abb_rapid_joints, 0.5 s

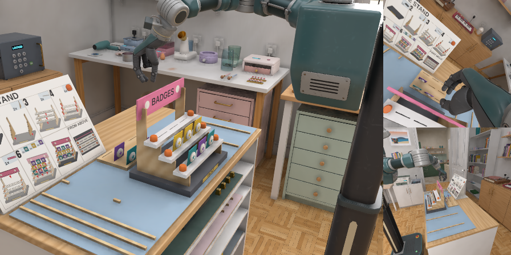R joints 100 26 -99 100 70 -76 79, 560 19 303, -15 1 -99, 99 -1 -15, 16, tips 15 31 124, 24 62 125, 7 62 125, -10 40 66, -21 39 59. Torso joints 811. Base. Camera -57 938 624, 41 -82 -40, -89 -46 4
MoveAbsJ [100.4,25.5,-99.4,99.9,70.4,-76.4,78.8], vmax, fine, tool0;
g_MoveTo 15.9;
Set_thumb [14.5,31.4,124.5];
Set_index [23.7,62.4,125.2];
Set_middle [6.5,62.3,125.4];
Set_ring [-9.8,39.8,66.0];
Set_little [-21.2,38.9,59.5];
Set_torso [811.2];
Set_base [0.0,0.0,0.0];

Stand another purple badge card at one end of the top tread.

MoveAbsJ [89.6,13.0,-101.4,72.8,73.3,-68.8,65.2], vmax, fine, tool0;
g_MoveTo 16.1;
Set_thumb [14.6,31.2,124.5];
Set_index [23.7,62.1,125.9];
Set_middle [6.5,62.8,125.4];
Set_ring [-9.8,39.8,65.5];
Set_little [-20.9,38.9,59.5];
Set_torso [814.5];
